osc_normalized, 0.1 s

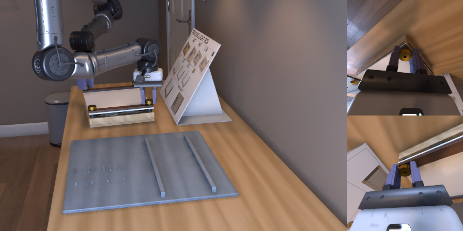R 317 -148 77, 0 0 -100, -98 18 0, 26. L 99 107 77, 0 0 -100, 68 74 0, 27. Base. Camera 167 -1682 521, 14 94 -31, 99 -16 -3

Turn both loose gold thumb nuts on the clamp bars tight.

[-0.004, 0.004, 0.000, 0.002, -0.002, -0.313, 1.00, 0.000, 0.000, 0.000, 0.000, 0.000, -0.269, 1.00, 0.000, 0.000, 0.000]
